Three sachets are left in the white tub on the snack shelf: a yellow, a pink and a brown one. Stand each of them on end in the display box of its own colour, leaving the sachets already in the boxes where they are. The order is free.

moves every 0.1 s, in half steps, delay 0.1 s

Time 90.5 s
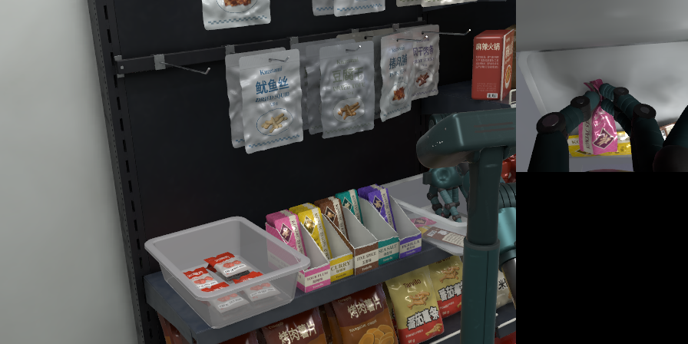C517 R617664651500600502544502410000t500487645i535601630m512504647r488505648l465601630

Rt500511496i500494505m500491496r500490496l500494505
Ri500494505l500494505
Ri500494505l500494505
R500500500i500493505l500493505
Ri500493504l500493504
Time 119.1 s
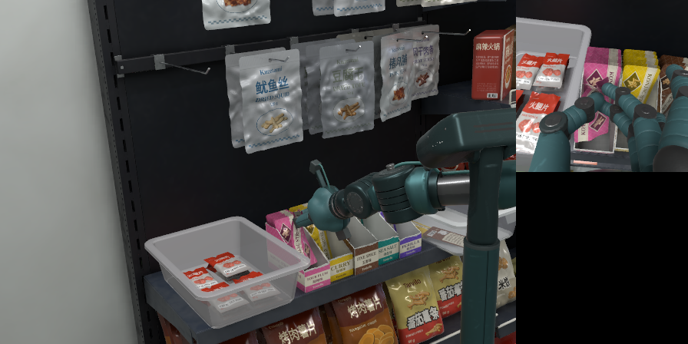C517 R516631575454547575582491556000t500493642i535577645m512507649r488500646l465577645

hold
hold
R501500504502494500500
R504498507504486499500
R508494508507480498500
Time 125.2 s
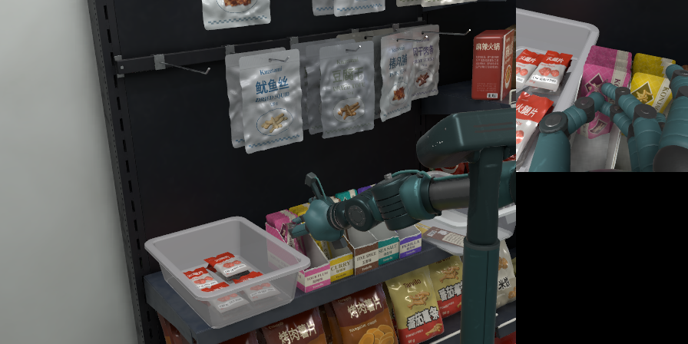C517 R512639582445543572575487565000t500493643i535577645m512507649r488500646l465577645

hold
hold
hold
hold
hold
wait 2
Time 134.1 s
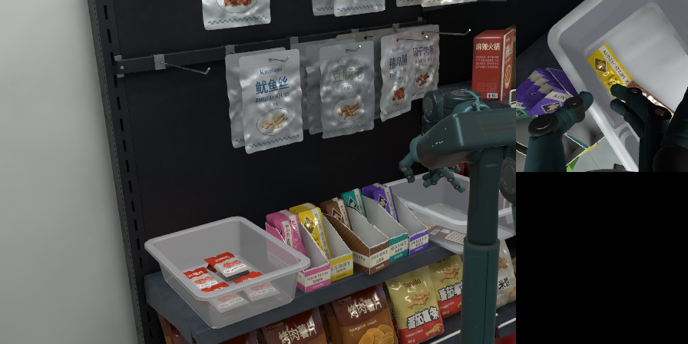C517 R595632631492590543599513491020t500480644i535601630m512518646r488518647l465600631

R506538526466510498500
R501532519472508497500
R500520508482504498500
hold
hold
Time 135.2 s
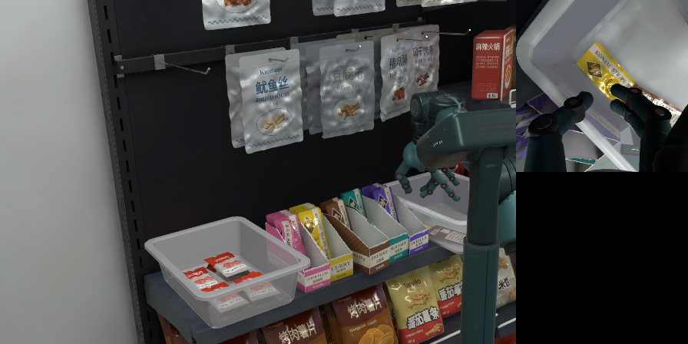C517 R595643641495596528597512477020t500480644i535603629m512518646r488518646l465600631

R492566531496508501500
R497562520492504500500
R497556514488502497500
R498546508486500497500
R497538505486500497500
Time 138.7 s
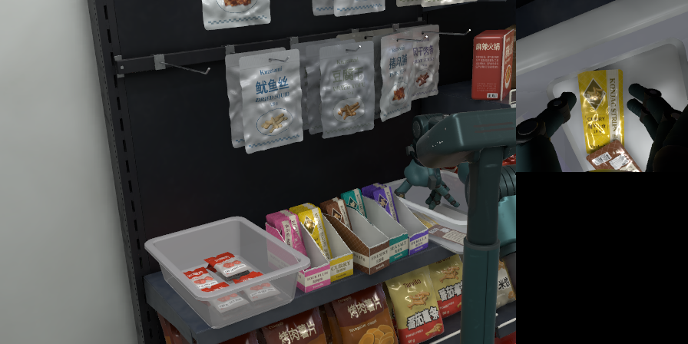C517 R600658656495595530597498523063t500459644i535603629m512539646r488540647l465600631

hold
hold
hold
R498506501500504502500
R498510501498508501500
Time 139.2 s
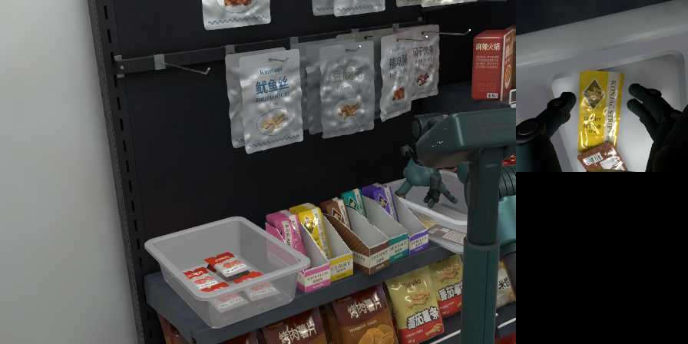C517 R600658656495595530595496529063t500458644i535603629m512539646r488540647l465600631

R497516503493512502500
R495518505491514502500
R497522505490510500500
R498522501492504500500
R500516500494500499500
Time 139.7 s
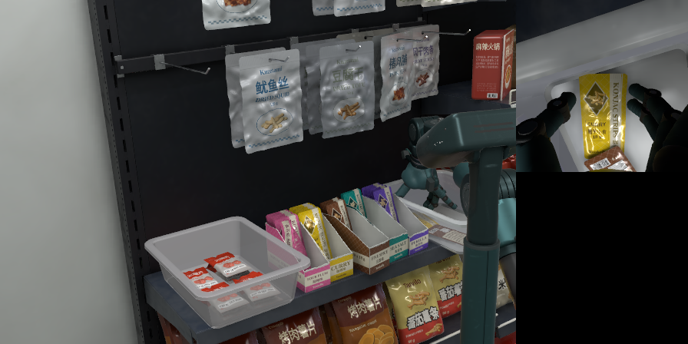C517 R599662656497597525598498521063t500458644i535603629m512539646r488540647l465600631

R500510500496500499500
hold
R500502500
hold
Rt500504500m500497500r500497500l500502498
Rt500505500m500495500r500495500
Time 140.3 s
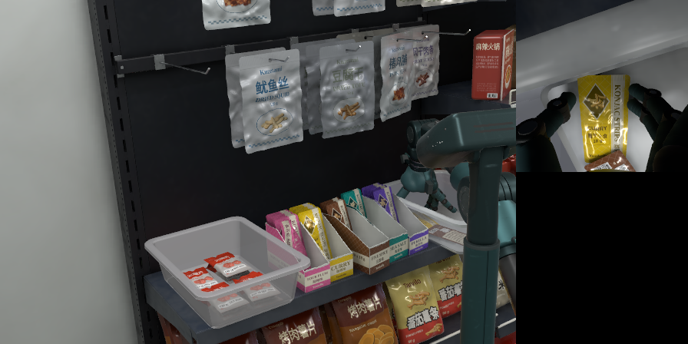C517 R599664656497597523598498521063t500458644i535603629m512539646r488540647l465600631

hold
Rt500505500m500495500r500495500
Rt500505500m500495500r500495500
Rt500505500m500495500r500495500
Rt500505500m500495500r500495500
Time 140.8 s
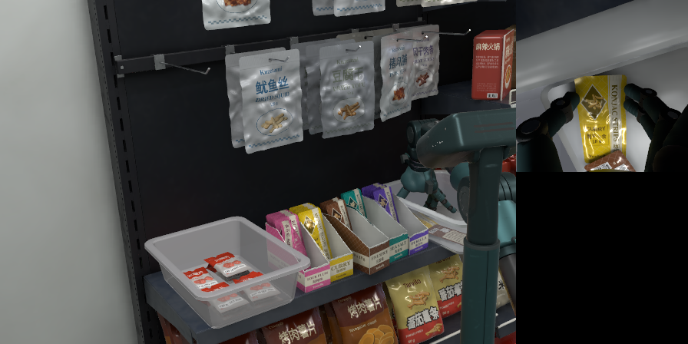C517 R599664656497597523598498521051t500464645i535603629m512533647r488534647l465600632

Rt500505500m500495500r500495500
Rt500505500m500495500r500495500
Rt500505500m500495500r500495500
Rt500506500m500495500r500495500
Rt500506500m500495500r500495500
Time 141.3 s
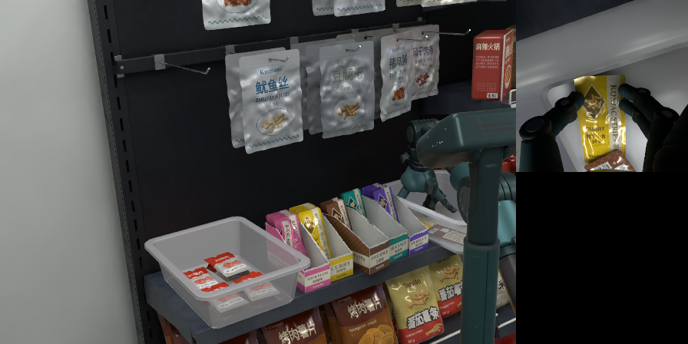C517 R599664656497597523598498521039t500470645i535603629m512526647r488528647l465600632

Rt500506500m500495500r500495500
Rt500506500m500495500r500495500
Rt500506500m500495500r500494500
Rt500506500m500495500r500494500
Rt500506500m500495500r500494500
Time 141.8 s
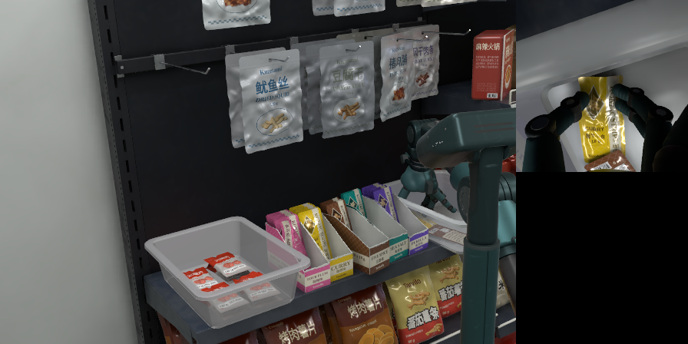C517 R599664656497597523598498521026t500476645i535603629m512518647r488523647l465600632

Rt500506500m500495500r500494500
Rt500506499m500495500r500494499
Rt500506499m500495500r500494499
Rt500506500m500495500r500494500
Rt500505500m500495500r500495500
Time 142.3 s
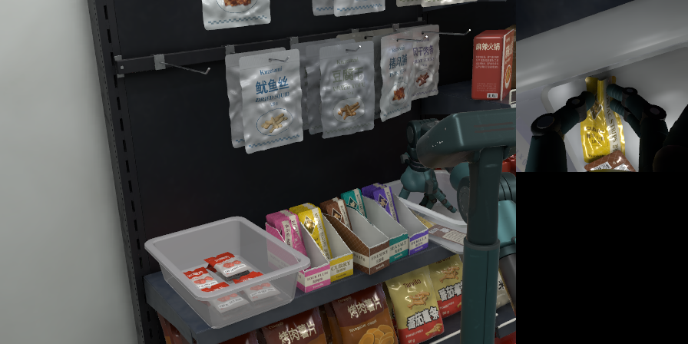C517 R599664656497597523598498521012t500483644i535603629m512512647r488516647l465600632

Rt500505500m500495500r500495500
Rt500506500m500495500r500494500
Rt500506500m500494500r500494500
Rt500506500m500494500r500494500
Rt500506499m500494499r500494499
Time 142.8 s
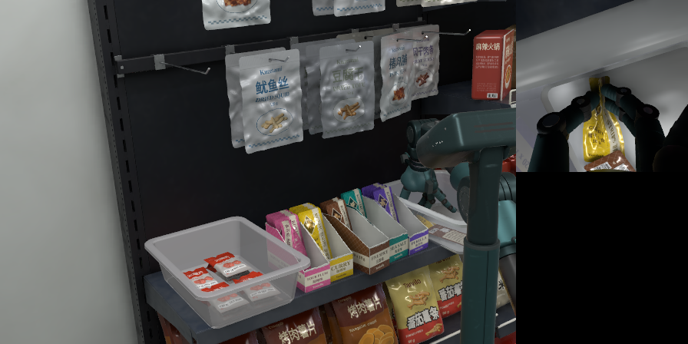C517 R599664656497597523598498521002t500488645i535603629m512506648r488510647l465600632

Rt500507499r500493499
Rt500502499r500493499
Rt500503499r500497499
Rt500507497i500498501m500493497r500494497l500502498
Rt500511495i500494505m500491496r500492496l500499501
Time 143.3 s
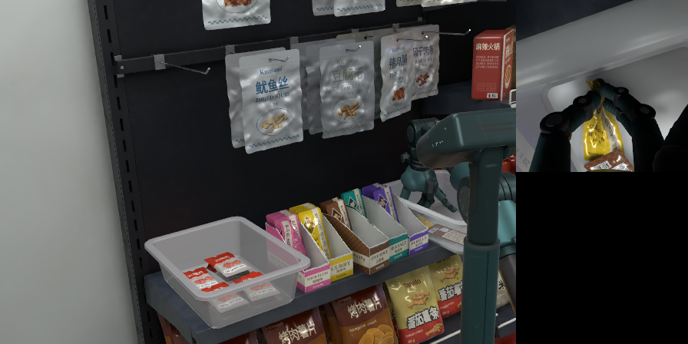C517 R599664656497597523598498521000t500489646i535603629m512504648r488509648l465600632

Rt500512494i500494505m500490495r500491496l500495504
Ri500494505l500494505
Rt500512495i500494505m500489495l500493505
Ri500493505l500494504
R502500500i500493504
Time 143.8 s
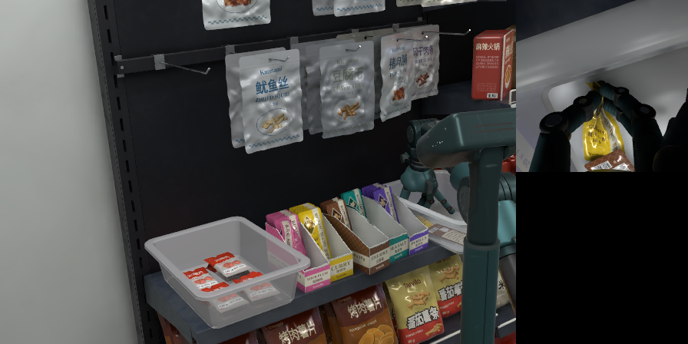C517 R599664656497597523598498521000t500490645i535594636m512505648r488508647l465592638

Ri500493504l500495503
Ri500493504l500494504
R500498500t500509496i500493504m500491496r500493497l500494503
Rt500507498m500493497r500495498l500498501
Ri500499500l500501499
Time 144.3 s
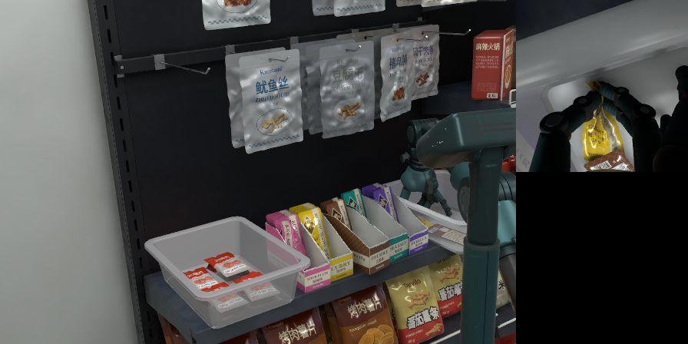C517 R599664656497597523598498521000t500490645i535583642m512505648r488508647l465584643

Ri500503499l500502499
Ri500505498l500502499
Ri500504498l500502499
hold
Ri500501499l500501499
Rl500501499
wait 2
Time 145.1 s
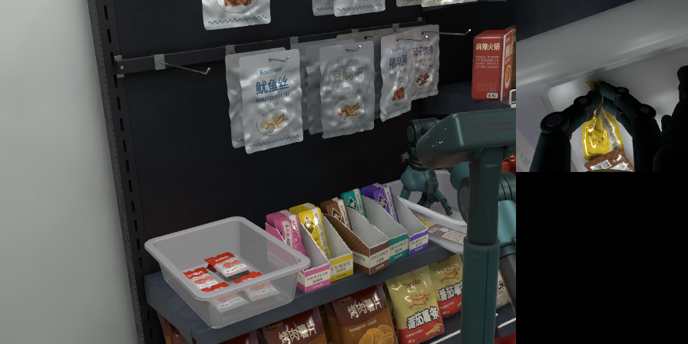C517 R599664656497597523598498521000t500490646i535588640m512505648r488508647l465588640

Rt500507497
hold
R500492500506500501500
R500482500516500502500
R500468498528500505500
R499460496536500505500m500492497
R501452496540500506500t500508497i500499500r500494498l500499501
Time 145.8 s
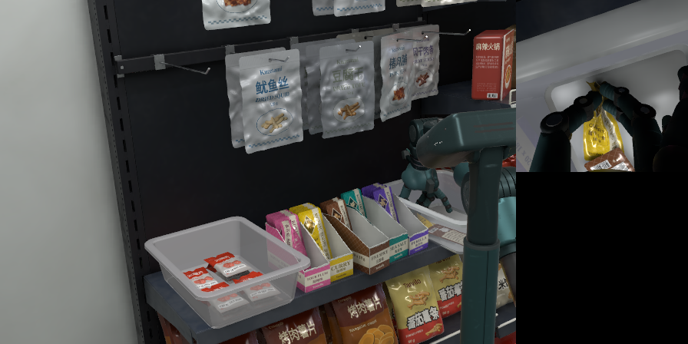C517 R599660657495594534598497521000t500490645i535588640m512505648r488508647l465588640

R498452500540500506500t500509496i500497502m500491496l500497502
R501446496540500506500t500508497i500495503l500495503
R503436488540500506500t500507497m500492496r500495498l500497502
R510422476540500506500i500499500l500499500
R519414466538500505500t500506498i500502499m500492497r500495498l500501499
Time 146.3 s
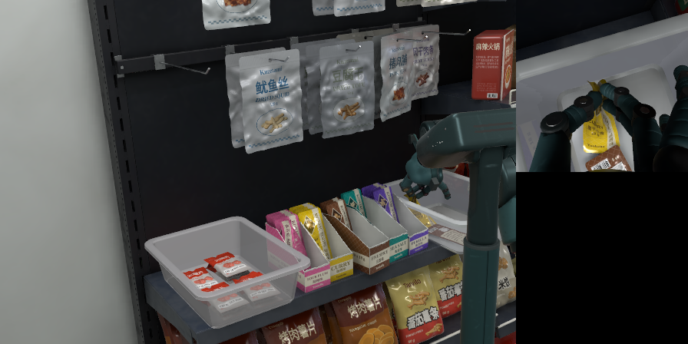C517 R599646656491577563598495520000t500491645i535583643m512505648r488508647l465584642

R517408449533502506500i500504498l500503498
R508410436529502507500
R496412427523502508500i500502499
R488414423520502509500l500502499
R481418419518502511500i500501499
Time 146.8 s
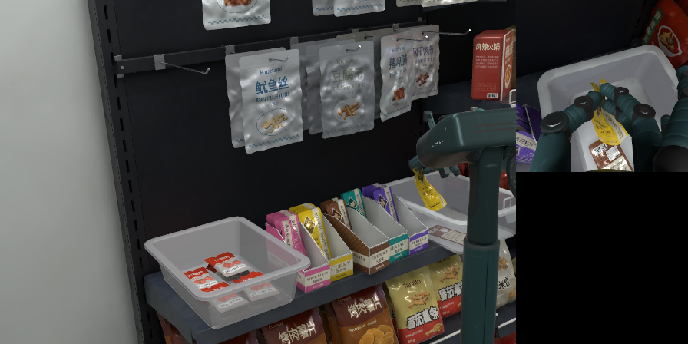C517 R601623642488558581598496517000t500490645i535587641m512505649r488507647l465587641

R474424415517500513500
R460440414517492508500
R443460416516482504500
R425480422514472501500
R413490427513466499500t500507497
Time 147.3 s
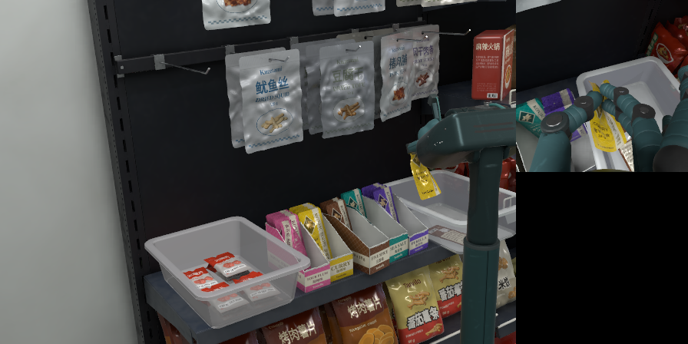C517 R591609622479544587597499524000t500490645i535588640m512505649r488507647l465588640

R407498434513462499500t500508497i500499501m500491496r500495498l500499501
R405500435511460499500t500509496i500497502l500497502
R406502439511460499500i500494503m500489495r500494497l500496502
R405504443512462501500t500510495i500494503r500493497
R404506445512464503500t500511495i500494503m500488494l500497502
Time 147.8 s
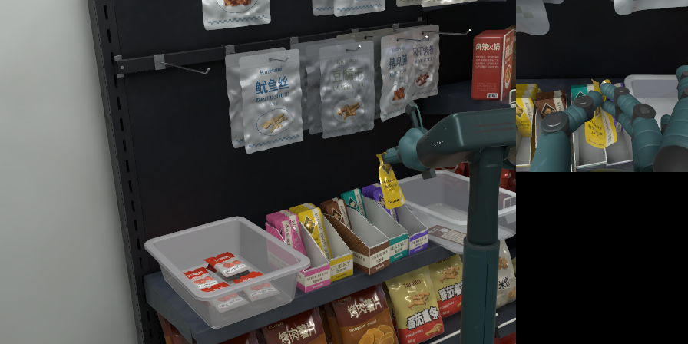C517 R568608606453536581585494552000t500490645i535584642m512506649r488506647l465585642

R405506450511466505500i500496502l500495502
R407506452509470504500i500496502
R407508452509470504500l500497501
R407508452509470506500m500488495l500498501
R406510454508472508500t500510496m500489495r500494497l500498501
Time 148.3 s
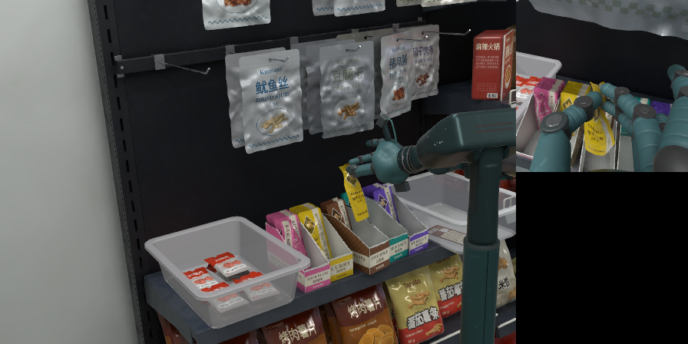C517 R544609593432527568569491572000t500490645i535578645m512506649r488506647l465580644

R419508461506476508500
R437506470507482506500
R465504483503488503500
R485502492t500507497m500491496r500495498
Rt500506498i500503498r500496499l500503498
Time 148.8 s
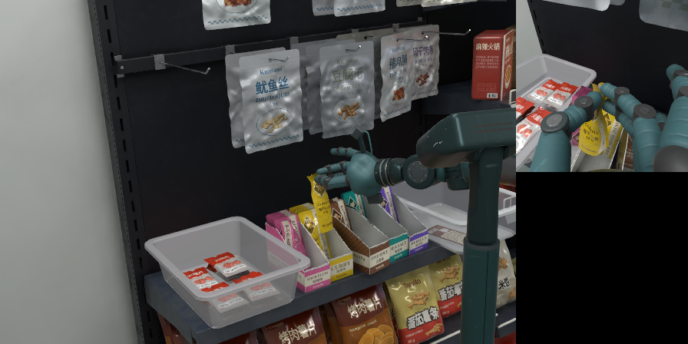C517 R528611585421521558557490581000t500491645i535578645m512506649r488507647l465578645

Ri500506497l500506497
Ri500507496l500508496
Ri500507497
Rm500492497l500504498
Ri500503499l500503499
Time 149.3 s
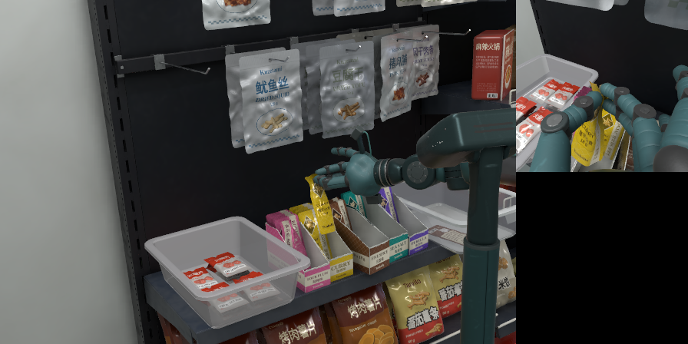C517 R528611585421521558557490582000t500490645i535586641m512506649r488507647l465585641

Ri500501499l500502499
hold
hold
Rt500507497
hold
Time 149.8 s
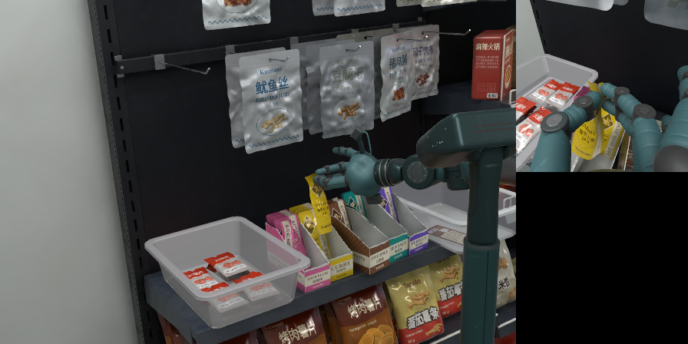C517 R528611585421521558557490581000t500490645i535588640m512506649r488507647l465587640

hold
hold
hold
hold
hold
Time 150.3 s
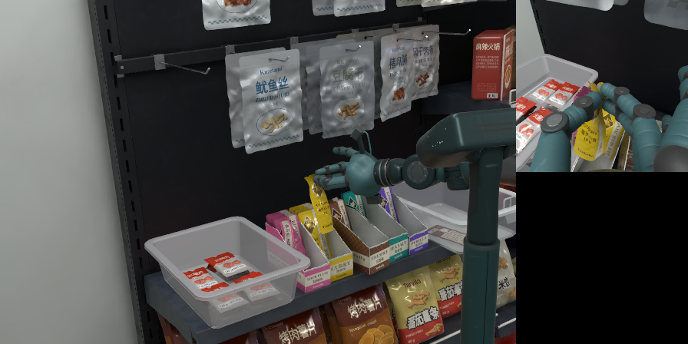C517 R528611585421521558557490581000t500491645i535588640m512506649r488507647l465588640

hold
hold
hold
hold
hold
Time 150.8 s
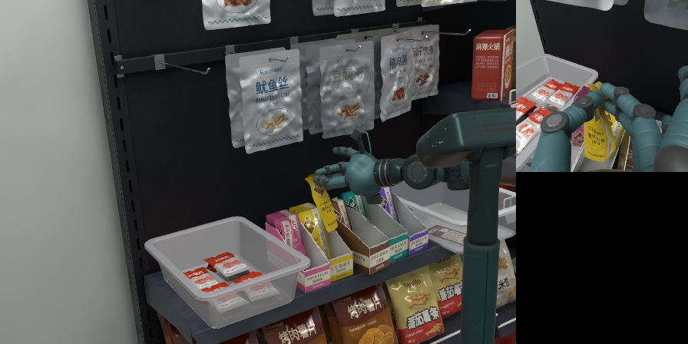C517 R528611585421521558557490581000t500491645i535588640m512506649r488507647l465588640

hold
hold
hold
hold
hold
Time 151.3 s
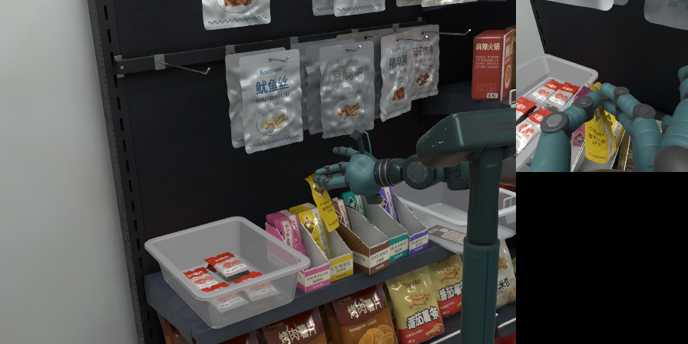C517 R528611585421521558557490581000t500491645i535588640m512505649r488507648l465588640

hold
hold
hold
hold
hold
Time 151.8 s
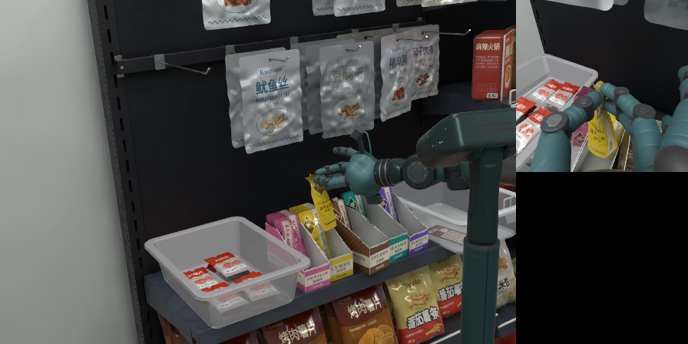C517 R528611585421521558557490581000t500491645i535588640m512506649r488508648l465588640

hold
hold
hold
hold
hold
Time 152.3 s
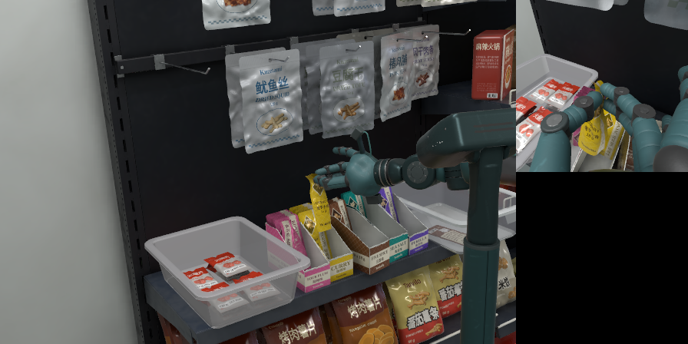C517 R528611585421521558557490581000t500491645i535588640m512505649r488508648l465588640

hold
hold
hold
hold
hold
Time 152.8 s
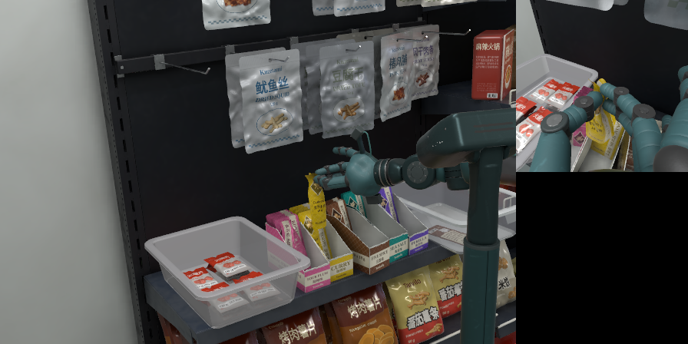C517 R528611585421521558557490581000t500491645i535588640m512505649r488507648l465588640

hold
hold
hold
hold
hold
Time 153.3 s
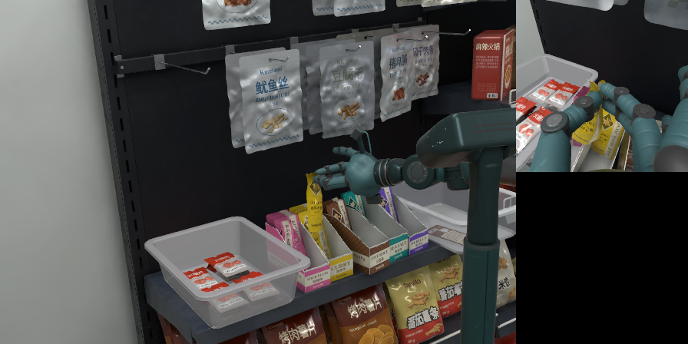C517 R528611585421521558557490581000t500491645i535588640m512505649r488507647l465588640

hold
hold
hold
hold
hold
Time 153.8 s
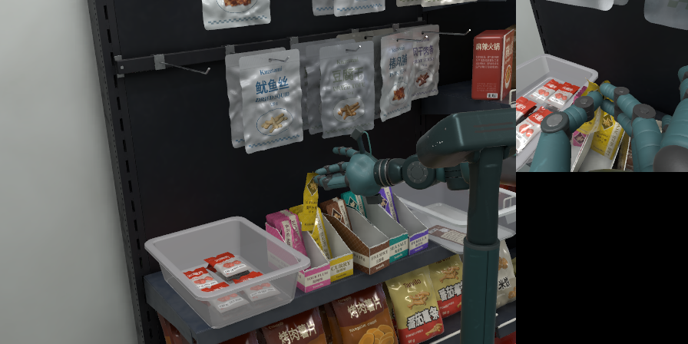C517 R528611585421521558557490581000t500491645i535588640m512506649r488505647l465588640

hold
hold
hold
hold
hold
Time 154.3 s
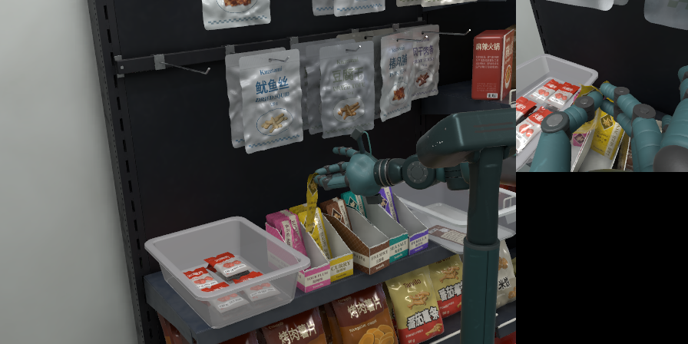C517 R528611585421521558557490581000t500492645i535588640m512506649r488505647l465588640

hold
hold
hold
hold
hold
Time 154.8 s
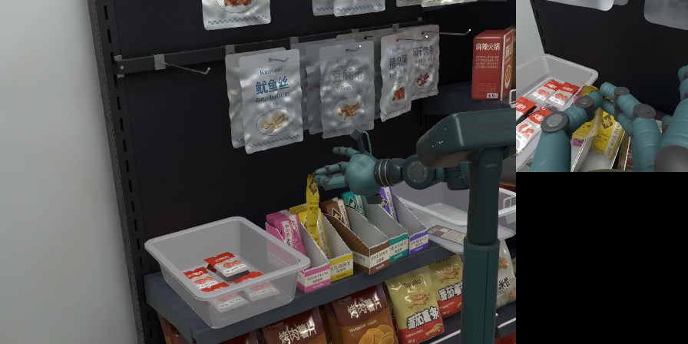C517 R528611585421521558557490581000t500492645i535588640m512506649r488505647l465588640

hold
hold
hold
hold
hold
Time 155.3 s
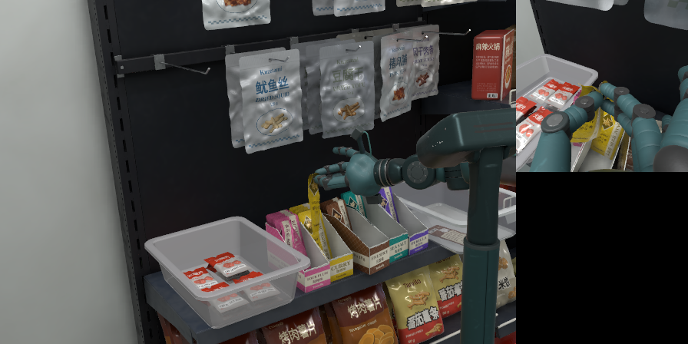C517 R528611585421521558557490581000t500492645i535588640m512506649r488505647l465588640

hold
Rm500491496
hold
hold
hold
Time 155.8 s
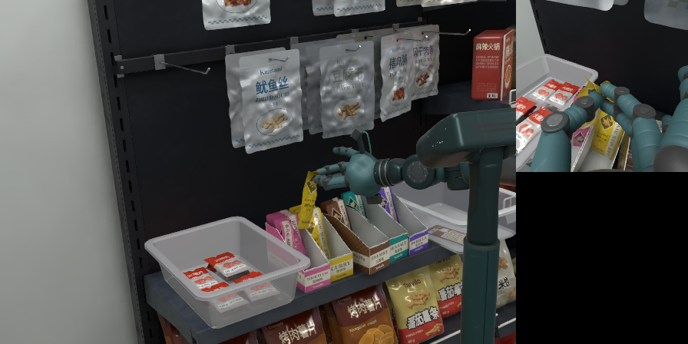C517 R528611585421521558557490581000t500492645i535588640m512506649r488504646l465588640

hold
hold
hold
hold
hold
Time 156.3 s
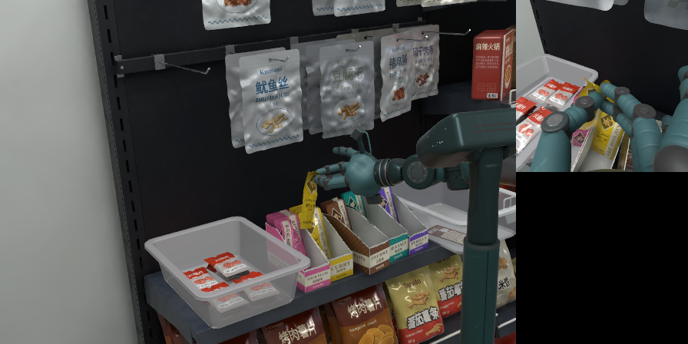C517 R528611585421521558557490581000t500492645i535588640m512506649r488504646l465588640

hold
hold
hold
hold
hold
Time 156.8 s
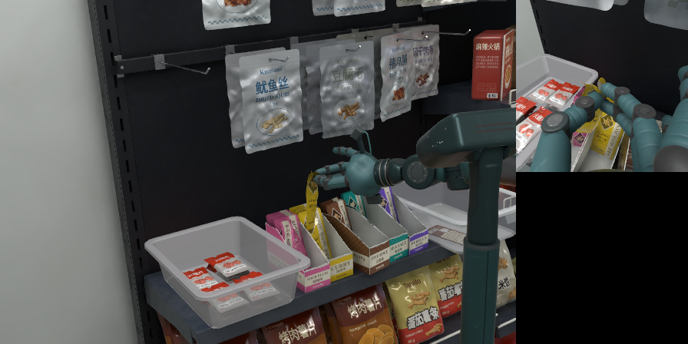C517 R528611585421521558557490581000t500492645i535588640m512506649r488503646l465588640

hold
hold
hold
hold
hold
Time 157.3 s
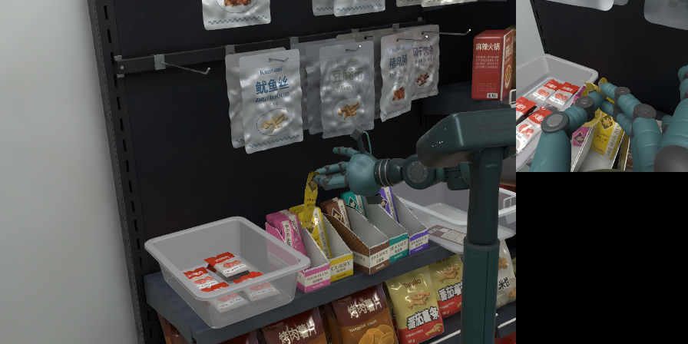C517 R528611585421521558557490581000t500492645i535588640m512507649r488503646l465588640

hold
hold
hold
hold
R501506502500506492500
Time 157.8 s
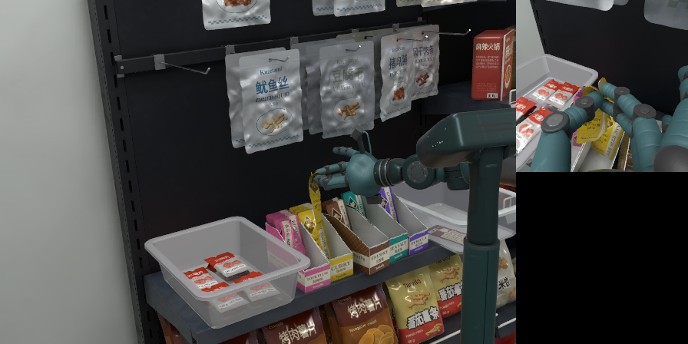C517 R528611585421521558557490581000t500492645i535588640m512506649r488504646l465588640

R503510505500510484500
R505512505499516477500
R511512507500520475500
R514508501498520477500r500499499
R515506499497516481500
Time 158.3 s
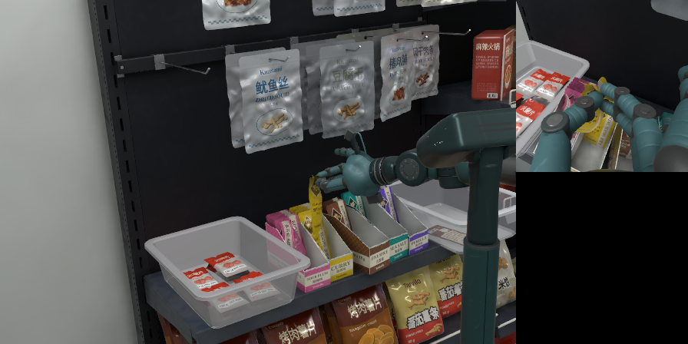C517 R530613587432532566564481575000t500492645i535588640m512506649r488504646l465588640

R509502498499510489500i500499501m500491496l500499500
Ri500498501l500498501
Ri500499501l500499500
Rl500501500
Ri500501499
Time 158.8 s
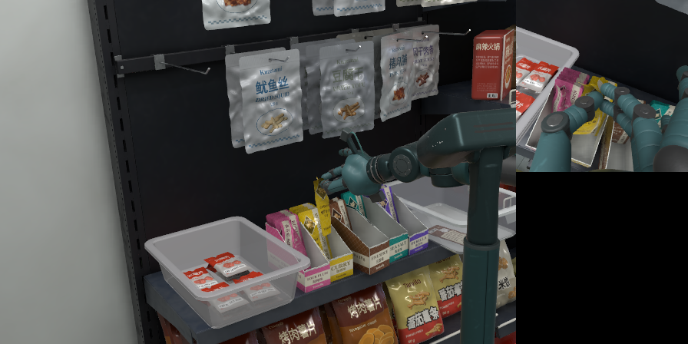C517 R532614587438537569567478571000t500492645i535587641m512506649r488503646l465586641

hold
Ri500501499
Rl500500499
hold
hold
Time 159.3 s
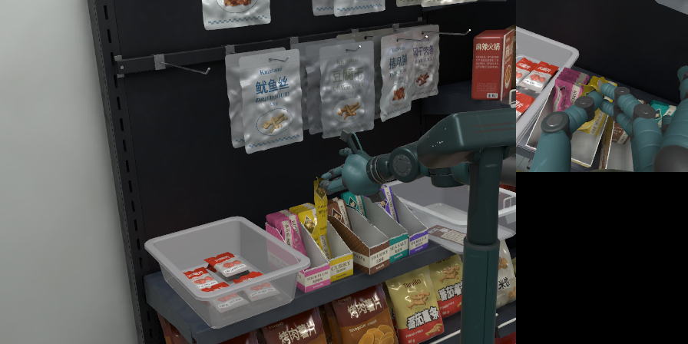C517 R532614587438537569567478571000t500492645i535588640m512506649r488503646l465587640

hold
Rl500501500
hold
hold
hold
